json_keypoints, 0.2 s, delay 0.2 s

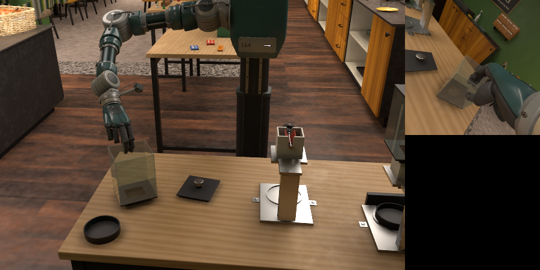R 519 -346 153, 21 15 -97, 79 55 26, 20, tips 15 29 124, 24 64 125, 7 65 126, -10 40 66, -21 39 59. Base. Camera 1563 112 749, -88 -18 -45, -19 98 -2
{"arm": {"points": [493.5, -363.9, 268.8, 503.0, -357.0, 147.7, 535.0, -334.9, 158.1], "thumb": [14.7, 29.1, 124.5], "index": [24.1, 63.8, 125.3], "middle": [6.6, 64.8, 125.7], "ring": [-9.6, 40.4, 65.7], "little": [-21.4, 39.3, 59.4]}, "base": [0.0, 0.0, 0.000]}

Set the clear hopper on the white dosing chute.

{"arm": {"points": [493.6, -363.9, 269.1, 509.1, -353.0, 149.9, 529.1, -339.2, 156.5], "thumb": [14.8, 37.3, 124.6], "index": [24.2, 56.5, 125.5], "middle": [6.6, 55.8, 125.8], "little": [-21.1, 39.4, 59.2]}, "base": [0.0, -0.1, 0.000]}
